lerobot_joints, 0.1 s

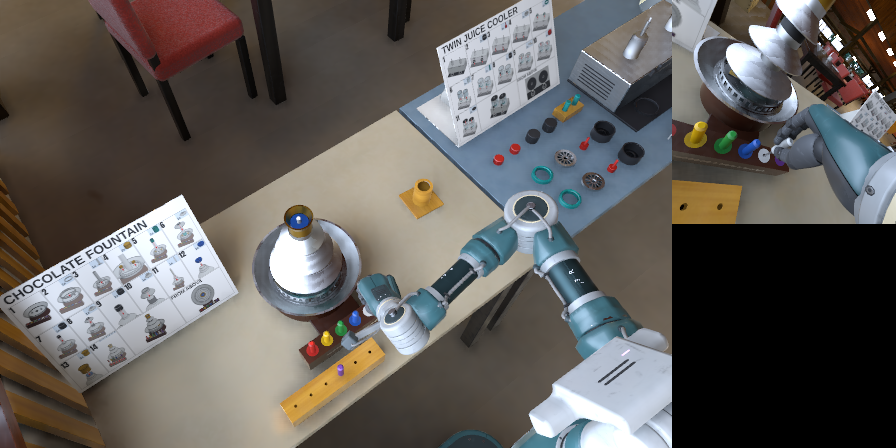R joints 82 24 -99 118 34 -101 109, 502 3 116, 16 -7 -99, 95 -26 17, 3, tips 15 38 125, 24 53 125, 6 60 126, -10 43 56, -22 42 51. Torso joints 606. Base. Camera 161 302 1222, 43 -28 -86, -59 -81 -3
{"j1.pos": 82.0, "j2.pos": 24.1, "j3.pos": -99.4, "j4.pos": 117.9, "j5.pos": 34.1, "j6.pos": -100.7, "j7.pos": 109.2, "grip.pos": 3, "thumb_x.pos": 15.4, "thumb_y.pos": 38.5, "thumb_z.pos": 124.6, "index_x.pos": 23.6, "index_y.pos": 53.3, "index_z.pos": 124.7, "middle_x.pos": 5.8, "middle_y.pos": 59.9, "middle_z.pos": 126.2, "ring_x.pos": -10.0, "ring_y.pos": 42.7, "ring_z.pos": 55.6, "little_x.pos": -22.0, "little_y.pos": 42.1, "little_z.pos": 50.8, "t1.pos": 606.3, "forward.pos": 0.0, "left.pos": 0.0, "turn_left.pos": 0.0}

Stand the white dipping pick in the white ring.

{"j1.pos": 81.4, "j2.pos": 24.0, "j3.pos": -99.9, "j4.pos": 117.5, "j5.pos": 33.3, "j6.pos": -100.3, "j7.pos": 109.4, "grip.pos": 0, "thumb_x.pos": 15.2, "thumb_y.pos": 52.1, "thumb_z.pos": 119.9, "index_x.pos": 22.3, "index_y.pos": 49.4, "index_z.pos": 123.9, "middle_x.pos": 5.4, "middle_y.pos": 49.1, "middle_z.pos": 121.3, "ring_x.pos": -10.2, "ring_y.pos": 42.4, "ring_z.pos": 55.9, "little_x.pos": -21.6, "little_y.pos": 42.1, "little_z.pos": 50.8, "t1.pos": 606.3, "forward.pos": 0.2, "left.pos": -0.1, "turn_left.pos": 0.0}
